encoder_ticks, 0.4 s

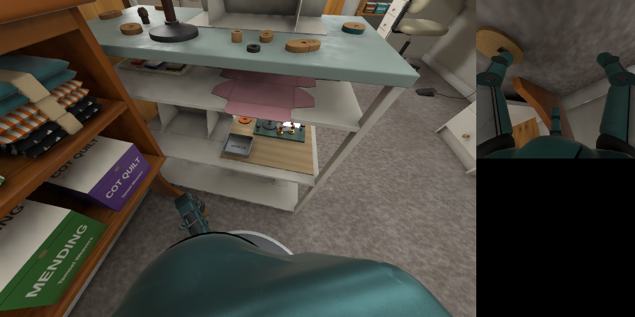R joints -10 7 86 -15 -86 -68, 470 98 73, 26 43 -86, 7 88 46, 144, tips 0 -81 153, 69 40 153, -70 40 153. Torso joints 27. Base. Head -24 52. Camera 99 -31 915, 56 -25 -79, -41 -91 0
1932,2129,3023,1876,1068,1275,144,0,-81,153,69,40,153,-70,40,153,27,0,0,2048,1773,2641

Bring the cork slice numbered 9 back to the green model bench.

2000,2197,2962,1960,943,1329,112,0,-67,153,54,31,153,-52,30,153,27,0,0,2048,1773,2641
